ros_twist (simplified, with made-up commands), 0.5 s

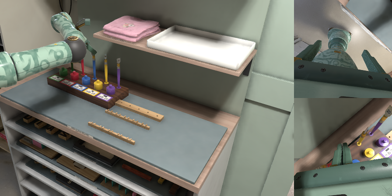R 648 -408 1059, 38 -54 -75, -81 -58 1, 3. L 349 -1 1213, 0 0 -100, 0 -100 0, 110. Base. Camera -634 -789 1609, 85 7 -52, 11 -99 5

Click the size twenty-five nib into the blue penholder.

right_twist: {linear: {x: 0.001, y: 0.000, z: 0.001}, angular: {x: 0.01, y: 0.00, z: 0.00}}
right_gripper: {position: 0.030}
left_twist: {linear: {x: 0.000, y: 0.000, z: 0.000}, angular: {x: 0.00, y: 0.00, z: 0.00}}
left_gripper: {position: 0.110}
cmd_vel: {linear: {x: 0.000, y: 0.000}, angular: {z: 0.000}}
